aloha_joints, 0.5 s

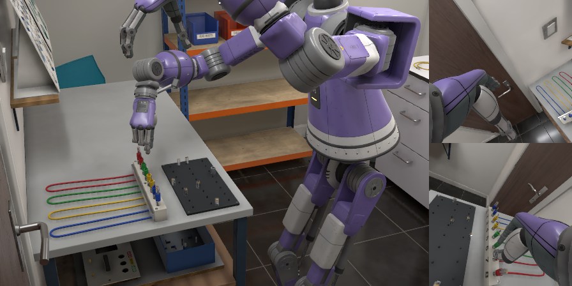R joints 53 38 -39 93 70 -72 -31, 494 -137 104, 0 -1 -100, 46 89 -1, 6, tips 15 31 124, 15 62 125, 7 44 71, -10 41 66. L joints 110 37 -48 85 63 -108 35, 536 209 497, 0 0 -100, -100 0 0, 96, tips 15 12 123, 21 -106 124, 4 -106 125, -13 -107 122. Torso joints 516. Base. Camera 765 1156 773, -31 -84 -45, -94 35 -1
[1.917, 0.640, -0.842, 1.478, 1.099, -1.887, 0.607, 1.00, 0.015, 0.012, 0.123, 0.021, -0.106, 0.124, 0.004, -0.106, 0.125, -0.013, -0.107, 0.122, 0.924, 0.655, -0.675, 1.618, 1.224, -1.257, -0.540, 0.07, 0.015, 0.031, 0.124, 0.015, 0.062, 0.125, 0.007, 0.044, 0.071, -0.010, 0.041, 0.066, 0.516, 0.000, 0.000, 0.000]

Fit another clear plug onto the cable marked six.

[1.916, 0.641, -0.842, 1.478, 1.098, -1.886, 0.607, 1.00, 0.015, 0.012, 0.123, 0.021, -0.106, 0.124, 0.004, -0.106, 0.125, -0.013, -0.107, 0.122, 0.753, 0.520, -0.741, 1.960, 0.506, -1.356, 0.429, 0.06, 0.015, 0.032, 0.124, 0.015, 0.061, 0.125, 0.006, 0.044, 0.075, -0.010, 0.041, 0.066, 0.516, 0.000, 0.000, 0.000]
